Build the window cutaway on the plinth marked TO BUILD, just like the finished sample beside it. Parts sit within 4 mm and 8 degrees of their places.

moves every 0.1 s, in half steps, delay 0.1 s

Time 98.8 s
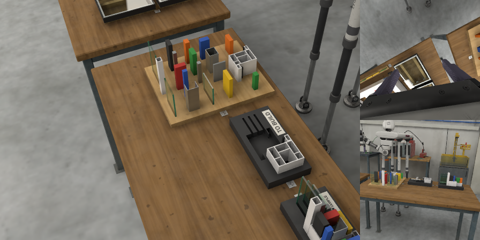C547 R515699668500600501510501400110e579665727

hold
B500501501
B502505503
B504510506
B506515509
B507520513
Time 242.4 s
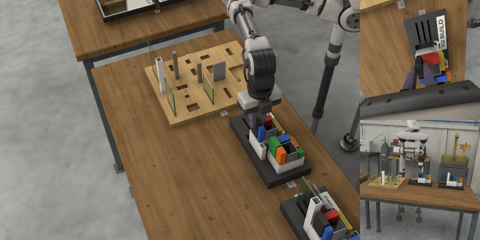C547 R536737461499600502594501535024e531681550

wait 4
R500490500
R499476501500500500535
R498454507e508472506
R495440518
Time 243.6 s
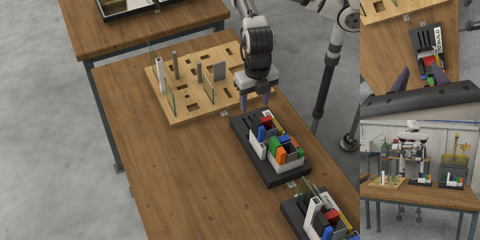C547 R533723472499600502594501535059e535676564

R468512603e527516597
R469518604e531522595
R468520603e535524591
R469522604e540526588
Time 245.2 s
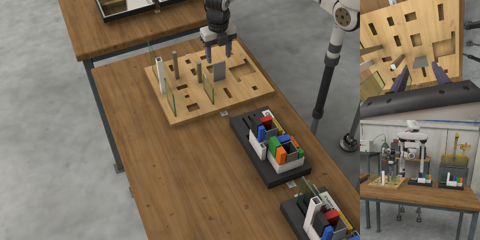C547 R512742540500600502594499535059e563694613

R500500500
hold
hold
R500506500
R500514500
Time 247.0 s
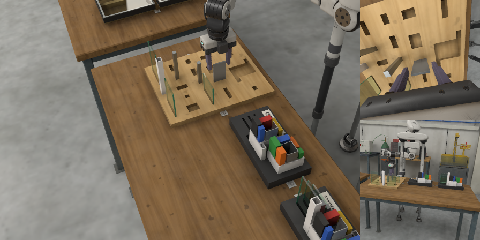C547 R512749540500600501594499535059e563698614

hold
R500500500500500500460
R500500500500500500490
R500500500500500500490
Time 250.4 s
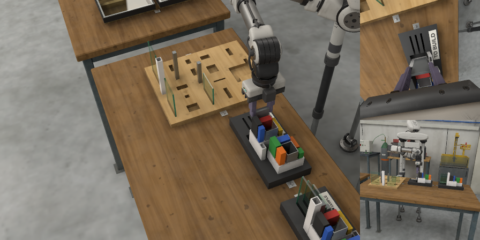C547 R540739471499600502594500535044e534679561

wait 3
R500500500
hold
hold
R500514497
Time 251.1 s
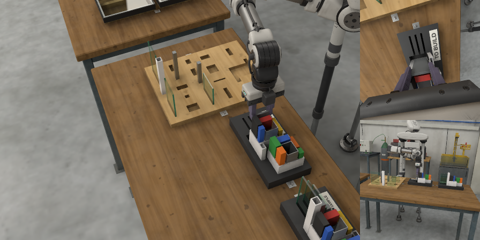C547 R540740471499600502594500535044e533680561

R503524495
R503522495
hold
hold
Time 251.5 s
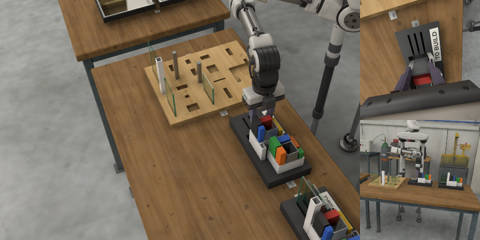C547 R541744471499600502594500535044e533682560

hold
R500508500
R501516499
R503522497499500499500
R501520499
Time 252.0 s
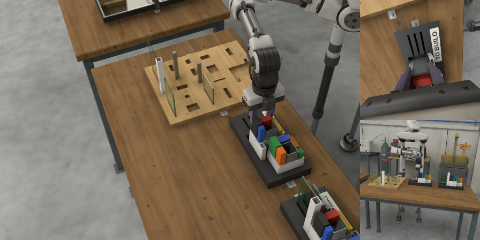C547 R541747470499600501594500535044e532683560

R500514500
hold
hold
R500502500500500500510
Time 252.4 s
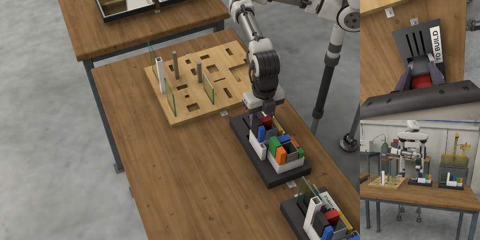C547 R541748471500600501594500535044e532684560

hold
hold
hold
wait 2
R500490500
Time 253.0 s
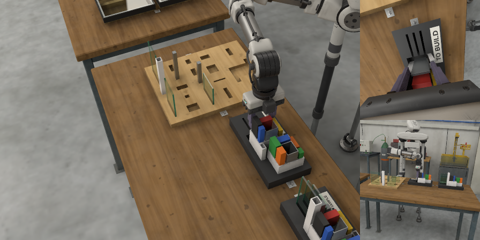C547 R541748471500600501594500535054e532684560

R500476500500500500466e504482502
R500452500e507470502
R499430501e510464502
R494412508e514460509
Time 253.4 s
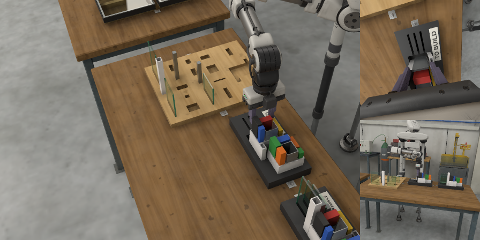C547 R541737471500600501594500535029e533679561

R485406519e516460518
R465422542e519472542
R446450566e520490562
R435482581e522506574
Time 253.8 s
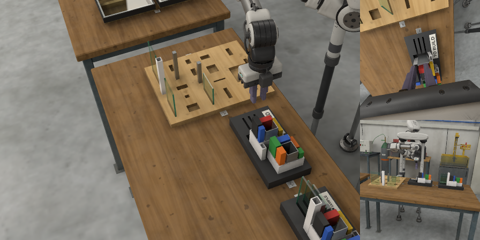C547 R533723480500600501594500535020e537674568

R431504585e521520572
R432524584e521526569
R434534582
R434536582
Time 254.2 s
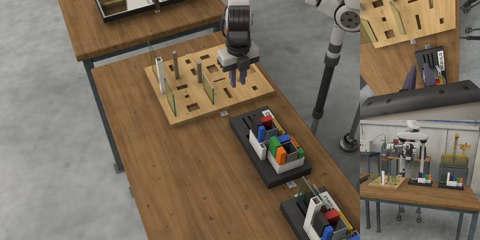C547 R520728497500600501594499535020e541679583

R434536582e522532555
R435536581e523524547
R437538580e521526542
R446544566e516528534
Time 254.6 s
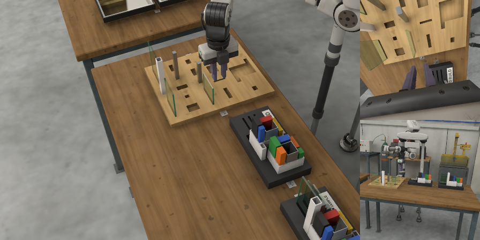C547 R507735513501600501594499535020e546685593

R459548550
R477542528501500501500
R491532514
R497518503
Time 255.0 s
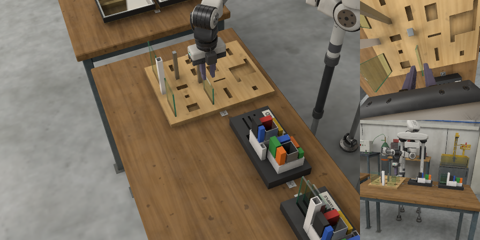C547 R502743518500600501594499535020e547690596

hold
hold
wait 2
R501506499
R501514499
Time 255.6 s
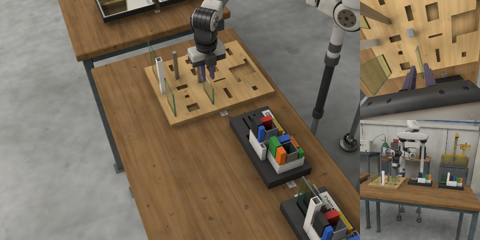C547 R502744518500600501594499535020e547691596

R501526499
R500532500
R500530500
R500522500e500502500
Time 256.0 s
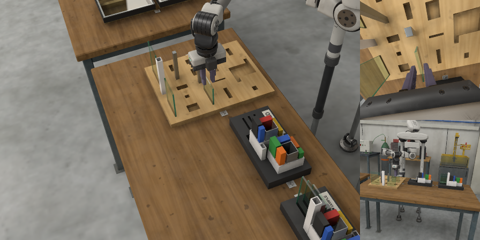C547 R502750518500600501594499535020e547694597

R500512500e500500500
Re501498501
hold
R500500500500500500480
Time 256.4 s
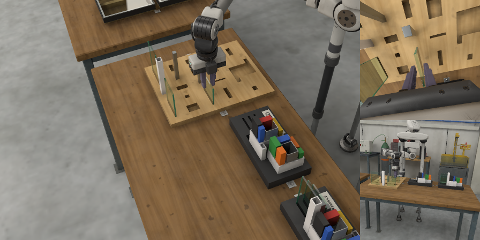C547 R502751518500600501594499535020e547694597

hold
hold
hold
hold
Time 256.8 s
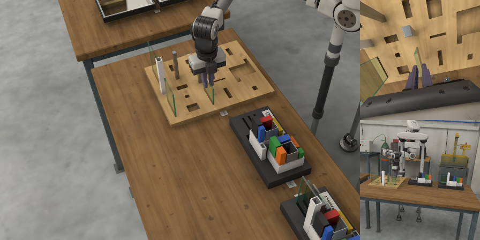C547 R503751518500600501594499535005e547694597

hold
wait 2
R500488500
R500472500
R503446497
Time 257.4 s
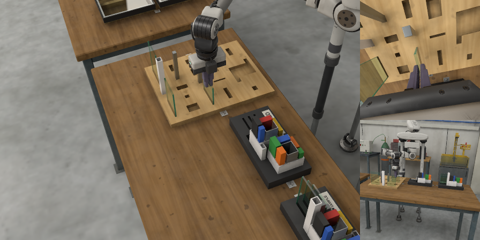C547 R503749518500600501594499535005e547693597

R509428492
R530420474e499454487
R549422456499500499500e497452481
R563426442e492454473
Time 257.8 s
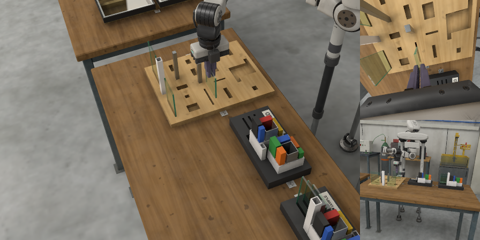C547 R509732512500600501594500535005e547685594

R568430438497500497500e490462471
R570432438e489462467
R570436438e489460464
R574450432497500500500e487464458
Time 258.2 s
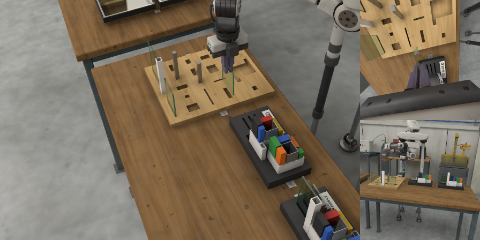C547 R522720501501600500594499535005e545676588

R577472427e485470452
R580504427497498497500e480486451
R574534432497498497500e477500453
R553568451e478518466
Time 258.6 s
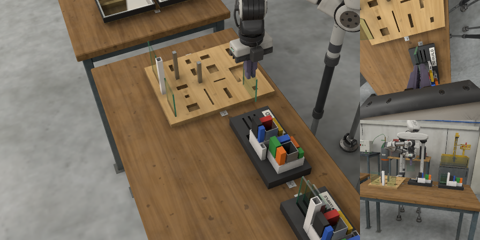C547 R537720487501600499594499535005e541673578

R532586469e480530480
R513590488e485538495
R504580496e489536499
R500558500e493528501
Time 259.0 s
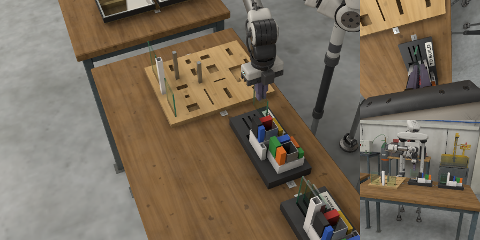C547 R541739483502600498594499535005e538679575

R500538500e496516501
R500518500
hold
hold
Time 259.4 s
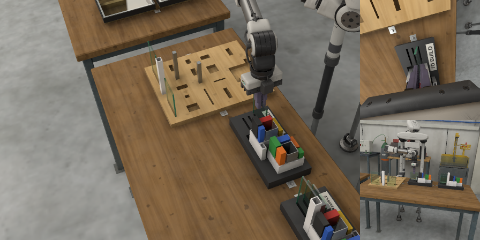C547 R541742483502600498593499535005e537681575

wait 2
R500504497
R503508495
R503510495
R501508499
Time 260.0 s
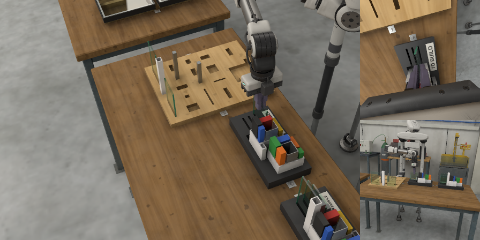C547 R542744482502600498593499535005e537682574

R503506500500500497500
R504504502502500496500
R506506500503500497500
R503506497504500502500
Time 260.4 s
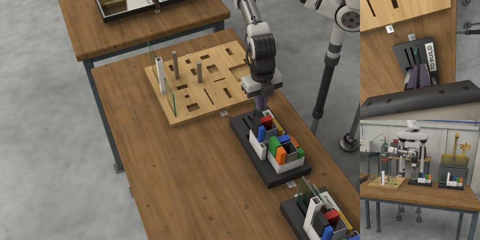C547 R542745482502600499593498535005e536683574

R503508497504500504500
R500508497504500504500
hold
hold
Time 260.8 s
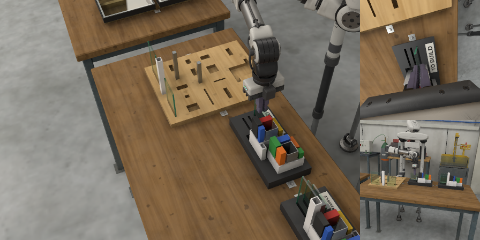C547 R542746482500600501594499535005e536682572

hold
R500508500
R500516500
R500522500
R500520500
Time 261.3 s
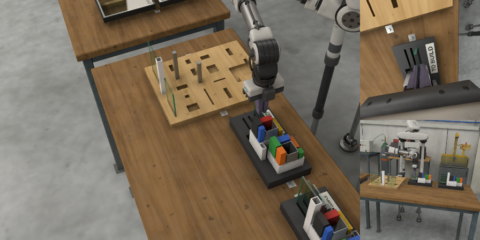C547 R542749482500600501594500535005e535683572

R500514500
hold
hold
R499504501501500499510
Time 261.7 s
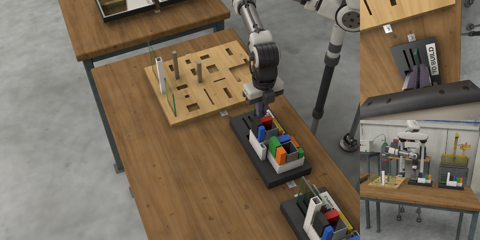C547 R542750482500600501594500535005e535684571

hold
hold
hold
hold
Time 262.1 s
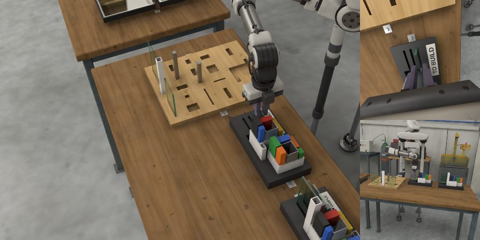C547 R542751482500600502594499535015e535685571

hold
R500488500
R501474501500500500512e505480503
R495454507
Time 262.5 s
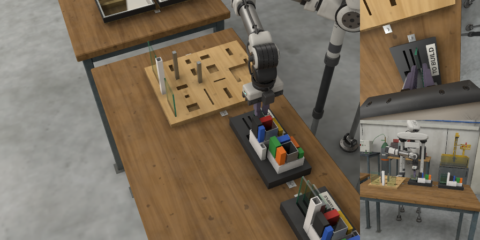C547 R542748482500600502594499535015e536683571

R488438516
R466440540
R446452563e530488564
R433468578e535496573
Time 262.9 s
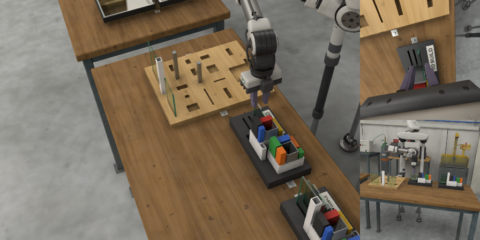C547 R538738487500600502594499535027e540679579

R430478583e535504570
R428486585e534508563
R428488585e535510560
R428486585e534508553
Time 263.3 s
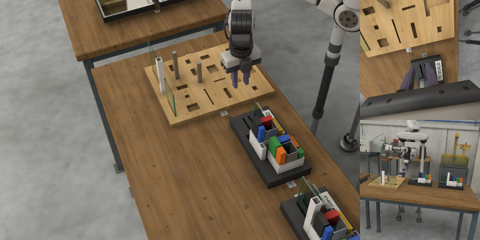C547 R524734504501600502594499535027e547680592

R430486583500500503500e533506546
R431486585e529506539
R431488585e525506531
R430498583e520508525
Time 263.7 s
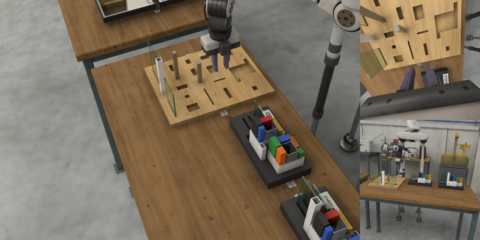C547 R510731521500600501593499536027e553682601

R433512581e514518522
R443530569e510522518
R457544551
R475544530
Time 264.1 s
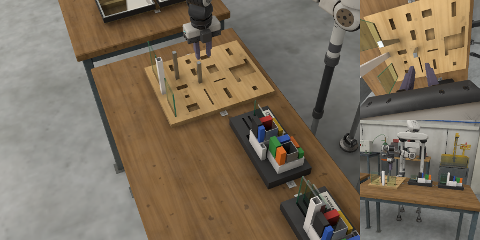C547 R497734536501600501593499536027e555686605

R489532512
R499516501
R500506497
hold
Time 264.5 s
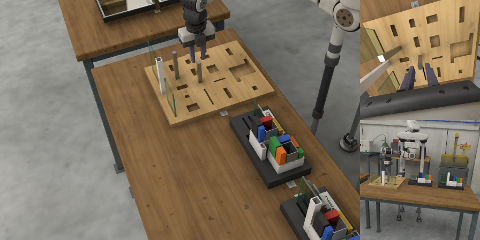C547 R495740538500600501593499535027e555689605

hold
hold
R500504500
R500512500500502500500
R500520500
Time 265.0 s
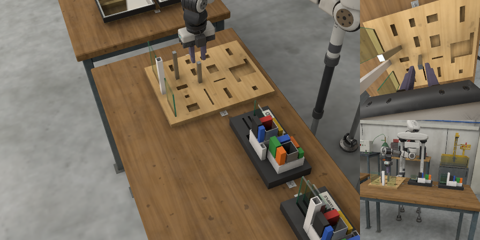C547 R495741538500600501594499535027e555689605

R501526499
R501524499
R500518500
hold
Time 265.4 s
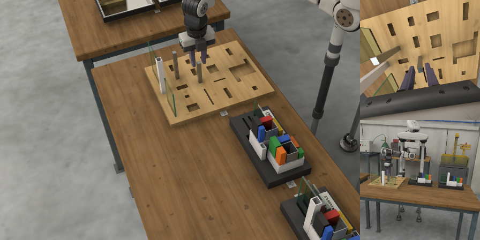C547 R495745538500600501594499535027e555692605

hold
hold
R500500500500500500473
hold
hold
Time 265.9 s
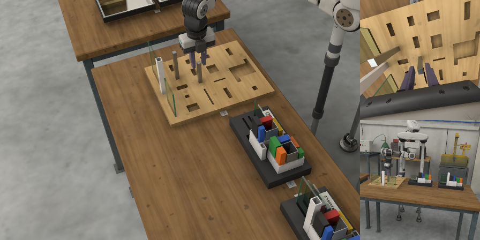C547 R495746538500600501594499535027e555692605

hold
hold
hold
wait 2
R500488500e501484499
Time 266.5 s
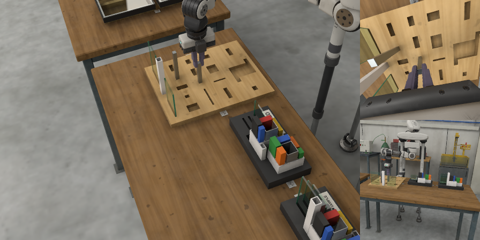C547 R495746538500600501594499535012e555692605

R500472500
R503446497
R509428489
R525424465
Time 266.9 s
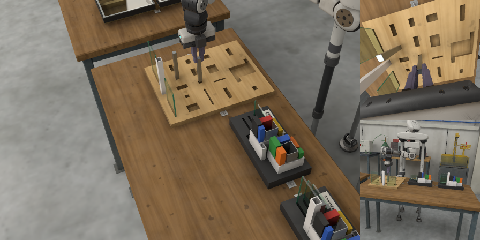C547 R496736537500600501594500535012e555687605

R543432440e490458477
R557446420e487460474
R563456415e482466468
R565464411e478468460
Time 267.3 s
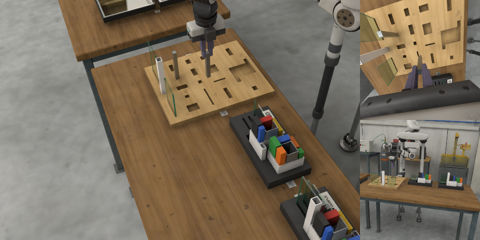C547 R506724523500600502594500535012e552679599

R565464411e477468456
R565464411e476468452
R564464412e476466446
R564464412e478464442
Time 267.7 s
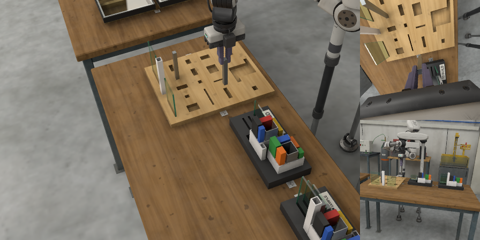C547 R519717505500600502594500534012e548672590

R565464411e478466436
R567470409e479468433
R567482409e469490429
R564506412e461516425
